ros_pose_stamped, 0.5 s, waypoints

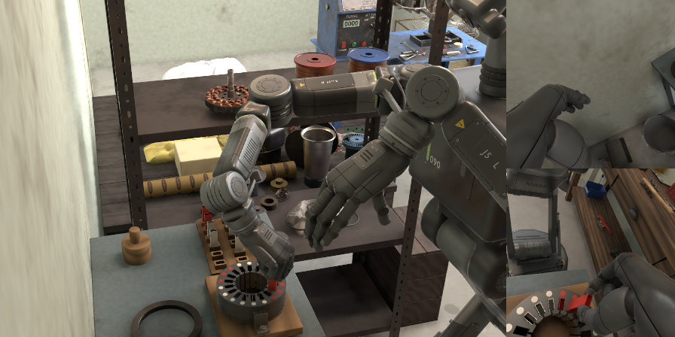R 420 -53 113, -3 -14 -99, -71 70 -8, 5, tips 17 32 124, 16 60 125, 7 45 63, -10 43 56, -22 41 51. L 424 240 431, 0 0 -100, -100 0 0, 96, tips 15 12 123, 21 -106 124, 4 -106 125, -13 -107 122, -28 -104 102. Camera 806 901 964, -29 -81 -50, -94 34 0
right_pose: {position: {x: 0.4198, y: -0.0525, z: 0.1128}, orientation: {x: 0.382, y: -0.921, z: 0.060, w: 0.041}}
right_gripper: {position: 0.0051}
right_thumb: {thumb_x: 0.0166, thumb_y: 0.0322, thumb_z: 0.1236}
right_index: {index_x: 0.0159, index_y: 0.0596, index_z: 0.1251}
right_middle: {middle_x: 0.0068, middle_y: 0.0450, middle_z: 0.0629}
right_ring: {ring_x: -0.0104, ring_y: 0.0427, ring_z: 0.0562}
right_little: {little_x: -0.0218, little_y: 0.0415, little_z: 0.0511}
left_pose: {position: {x: 0.4241, y: 0.2403, z: 0.4310}, orientation: {x: 0.707, y: -0.707, z: 0.000, w: 0.001}}
left_gripper: {position: 0.0960}
left_thumb: {thumb_x: 0.0151, thumb_y: 0.0120, thumb_z: 0.1231}
left_index: {index_x: 0.0211, index_y: -0.1057, index_z: 0.1242}
left_middle: {middle_x: 0.0040, middle_y: -0.1062, middle_z: 0.1253}
left_ring: {ring_x: -0.0125, ring_y: -0.1069, ring_z: 0.1216}
left_little: {little_x: -0.0281, little_y: -0.1044, little_z: 0.1022}

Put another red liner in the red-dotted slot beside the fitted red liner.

right_pose: {position: {x: 0.4184, y: -0.0628, z: 0.1116}, orientation: {x: 0.379, y: -0.926, z: -0.006, w: -0.006}}
right_gripper: {position: 0.0000}
right_thumb: {thumb_x: 0.0166, thumb_y: 0.0411, thumb_z: 0.1216}
right_index: {index_x: 0.0173, index_y: 0.0508, index_z: 0.1221}
right_middle: {middle_x: 0.0068, middle_y: 0.0450, middle_z: 0.0628}
right_ring: {ring_x: -0.0107, ring_y: 0.0430, ring_z: 0.0561}
right_little: {little_x: -0.0210, little_y: 0.0406, little_z: 0.0518}
left_pose: {position: {x: 0.4239, y: 0.2402, z: 0.4312}, orientation: {x: 0.707, y: -0.707, z: 0.000, w: 0.000}}
